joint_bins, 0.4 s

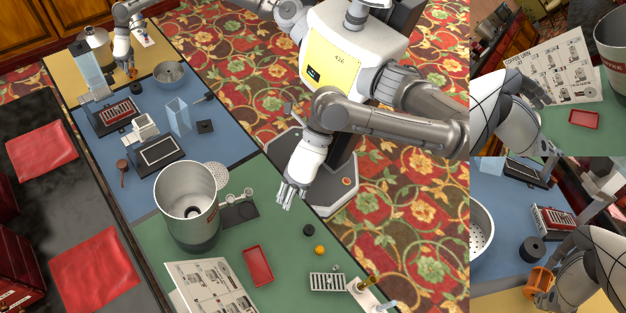R joints 54 86 -65 63 134 -61 -66, 601 -650 54, 0 0 -100, 72 69 0, 21, tips 14 24 134, 17 76 136, 7 48 68, -11 47 60. L joints 118 81 -92 110 -95 86 -102, 563 276 334, 0 0 -100, -89 -45 0, 72, tips 11 -7 134, 25 -95 135, 7 -95 135, -11 -43 71. Torso joints 594. Base. Camera 900 487 1076, -32 -42 -85, -79 61 0

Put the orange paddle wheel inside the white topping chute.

160 148 121 153 112 121 176 16 129 128 128 128 128 128 128 128 128 128 128 128 128 128 128 128 128 128 128 177 128 128 128 128 128 128 128 128 128 128 128 128 128 128 128 128
